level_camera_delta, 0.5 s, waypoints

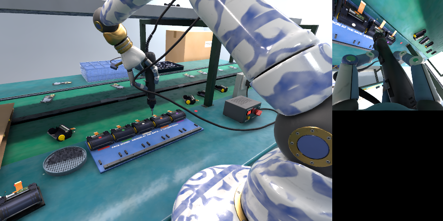R -57 207 668, 51 83 21, 56 -51 65, 36, tips 0 -31 146, 20 11 148, -22 10 149. Base. Camera 399, 1 44 90, 100 -3 0

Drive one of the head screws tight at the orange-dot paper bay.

R500499499500500500485t500509498i482490491m519492491 B500500500
